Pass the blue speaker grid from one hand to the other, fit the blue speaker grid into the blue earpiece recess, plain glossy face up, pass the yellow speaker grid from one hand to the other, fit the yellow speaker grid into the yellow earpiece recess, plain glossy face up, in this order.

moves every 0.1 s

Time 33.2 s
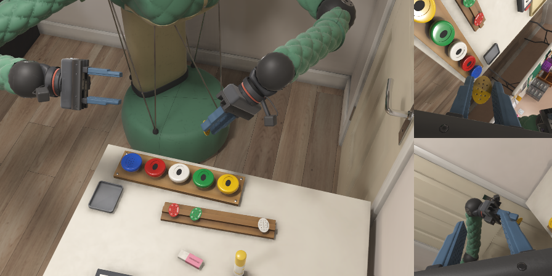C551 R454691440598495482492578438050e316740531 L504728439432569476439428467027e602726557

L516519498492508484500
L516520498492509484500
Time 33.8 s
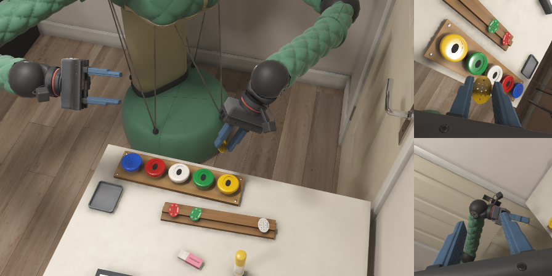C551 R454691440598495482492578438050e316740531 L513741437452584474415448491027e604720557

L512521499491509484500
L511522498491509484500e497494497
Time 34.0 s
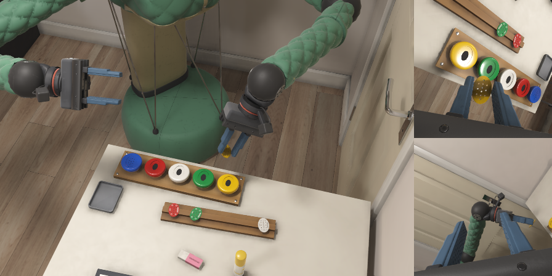C551 R454691440598495482492578438050e316740531 L516747436462588470408461502027e605719557

L510521499492509484500
L508520499492508484500
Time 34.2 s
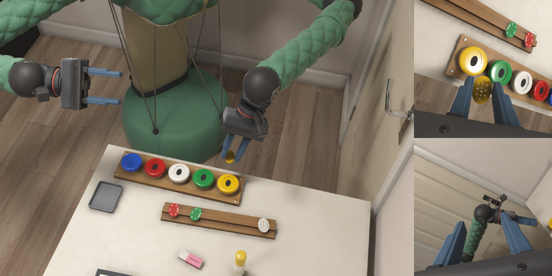C551 R454691440598495482492578438050e316740531 L518752435471590467404473510027e605717557

L506518500492508484500
L503514501492509485500
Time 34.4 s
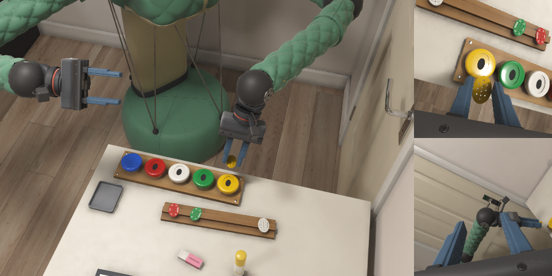C551 R454691440598495482492578438050e316740531 L519755435477590464403482516027e605716557

L502509501493508487500
L501506501494506489500
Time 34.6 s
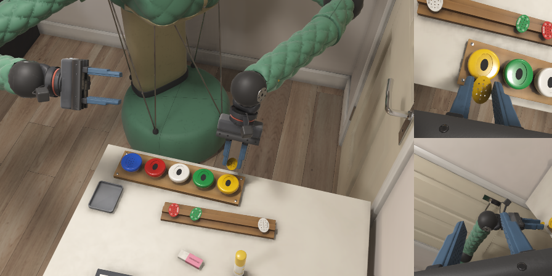C551 R454691440598495482492578438050e316740531 L519758435486590459403495524027e605715557

L500502501496503493500
hold
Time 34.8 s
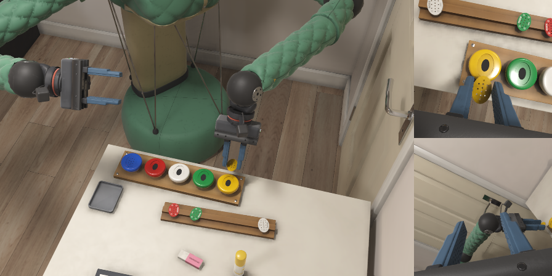C551 R454691440598495482492578438050e316740531 L519759435489590457403500526027e605714557

hold
hold
L499499497
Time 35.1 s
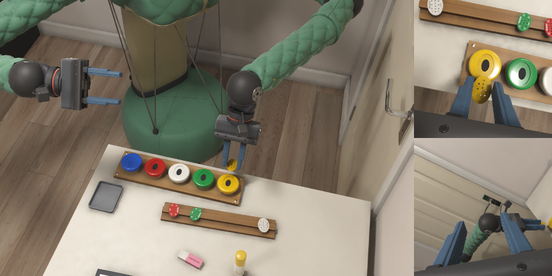C551 R454691440598495482492578438050e316740531 L519759435489590457403500525027e605713557

L497501492
L496503488
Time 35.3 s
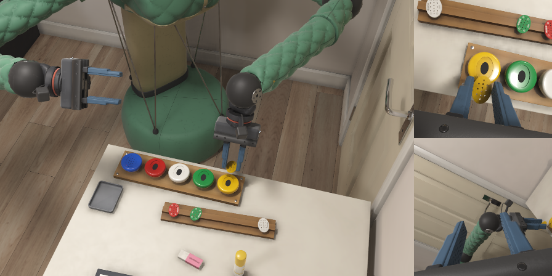C551 R454691440598495482492578438050e316740531 L519759433488590457403500526027e603714556

L496505486
L497506486
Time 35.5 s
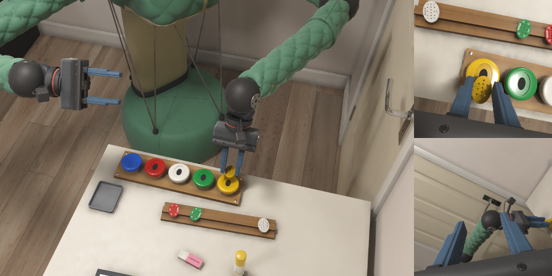C551 R454691440598495482492578438050e316740531 L518761429489590458403500525027e601714554

L497506489
L499506493
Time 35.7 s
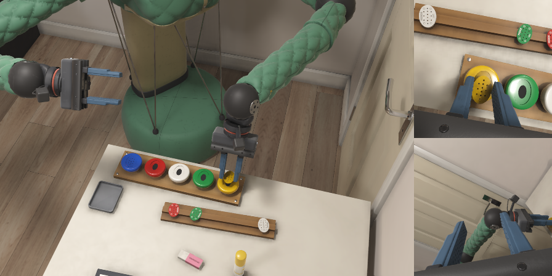C551 R454691440598495482492578438050e316740531 L517762427489590458403500525027e598715553

L499505497
L499504499
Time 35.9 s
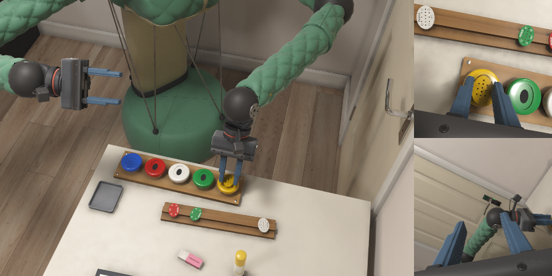C551 R454691440598495482492578438050e316740531 L517764426489590458403500525027e597716552

L499502500500500500510
L500500501500500500506
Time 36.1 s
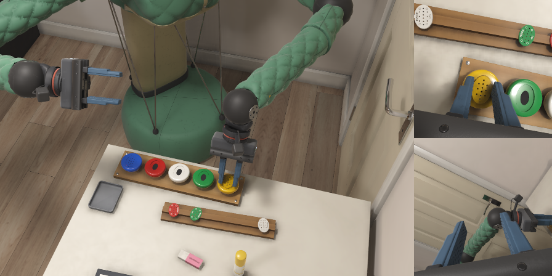C551 R454691440598495482492578438050e316740531 L517765425488590457403500525027e597717552

hold
hold
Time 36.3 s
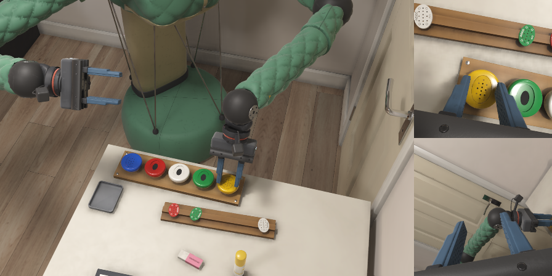C551 R454691440598495482492578438050e316740531 L517765425489590458403500525033e597717552

hold
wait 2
L500495500
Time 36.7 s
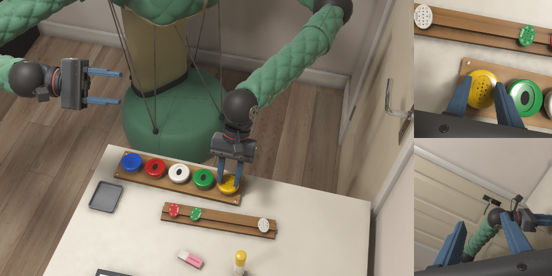C551 R454691440598495482492578438050e316740531 L517765425489590458403500525033e597717552

L500493499500500500473
L499494500e492498495
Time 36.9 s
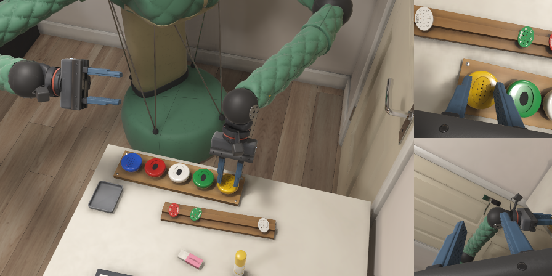C551 R454691440598495482492578438050e316740531 L517764425489590458403500525033e597716552

Le494498497
hold
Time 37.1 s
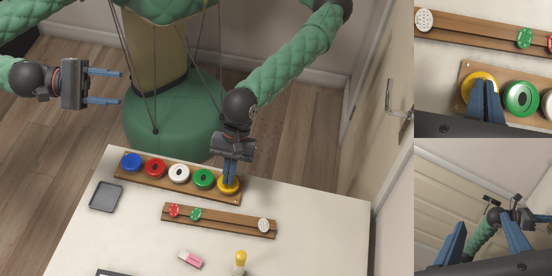C551 R454691440598495482492578438050e316740531 L516764425489590458403500525002e597715552

hold
L501501501
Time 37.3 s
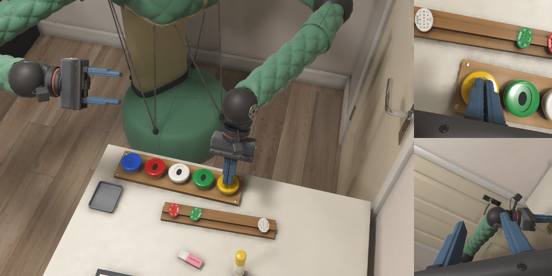C551 R454691440598495482492578438050e316740531 L516764425488590458403500525002e597715552

L501503501
L500504501
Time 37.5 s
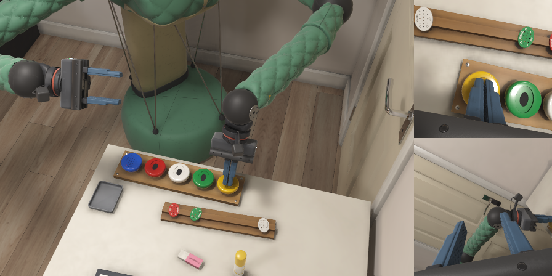C551 R454691440598495482492578438050e316740531 L517765425489590458403500525002e597715552

L500501502
L501494504
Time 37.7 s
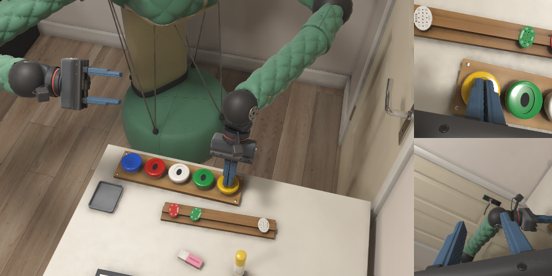C551 R454691440598495482492578438050e316740531 L517765425489590458403500525002e597716552

L501486507500500500534
L503470513
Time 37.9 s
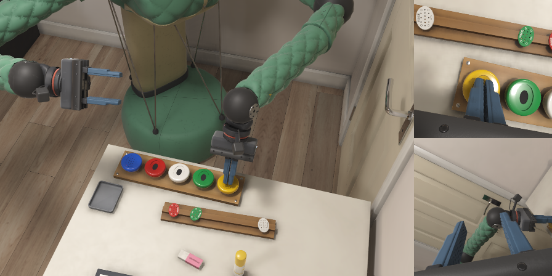C551 R454691440598495482492578438050e316740531 L517763426489590458403500525002e598715552

L504460519
L505460519
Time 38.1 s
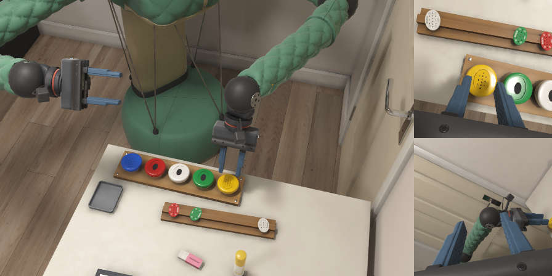C551 R454691440598495482492578438050e316740531 L518755429489590457403500525036e601711554

L504469516
L501484509
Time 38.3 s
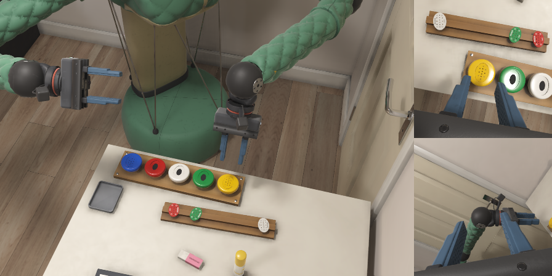C551 R454691440598495482492578438050e316740531 L519748433489590457403500525036e603708556

hold
hold
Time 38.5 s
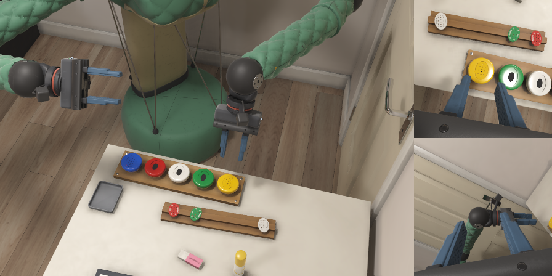C551 R454691440598495482492578438050e316740531 L519747433489590458403500525036e604707556

hold
L501497502
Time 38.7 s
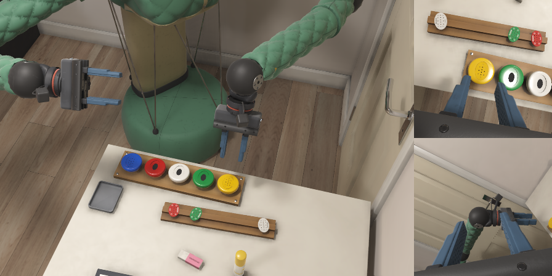C551 R454691440598495482492578438050e316740531 L519747433489590458403500525036e604707556

hold
hold
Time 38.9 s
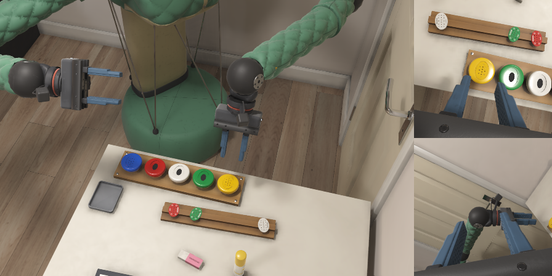C551 R454691440598495482492578438050e316740531 L519747433489590458403500525036e604707556

hold
hold
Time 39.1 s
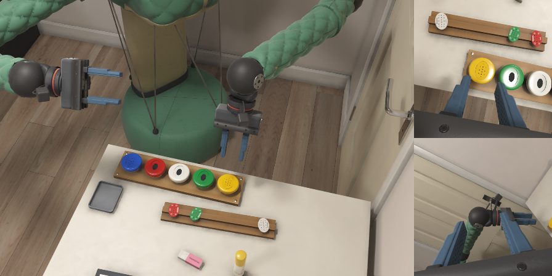C551 R454691440598495482492578438050e316740531 L519747433489590458403500525036e604707556

R500498502
hold
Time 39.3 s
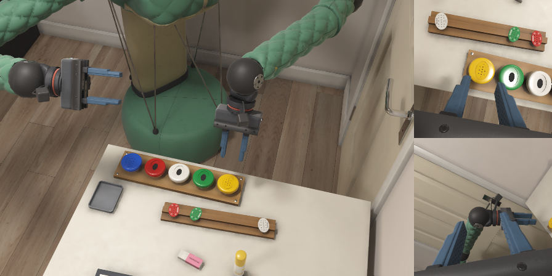C551 R454691440598495482492578438050e316740531 L519747433489590458403500525036e604707556

hold
hold
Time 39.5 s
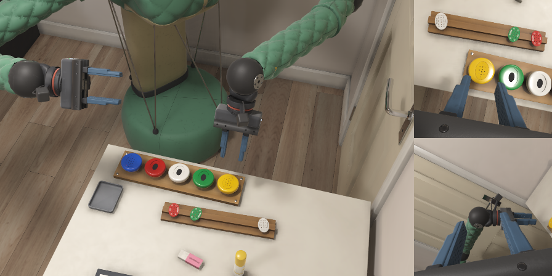C551 R454691440598495482492578438050e316740531 L519747433489590458403500525036e604707556

hold
hold
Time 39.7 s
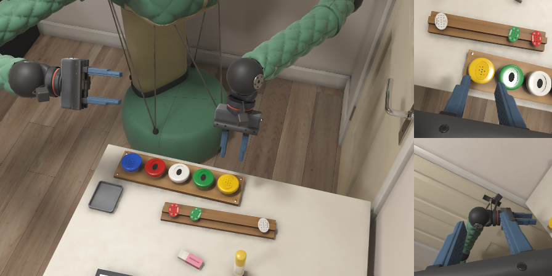C551 R454691440598495482492578438050e316740531 L519747433489590458403500525036e604707556

done
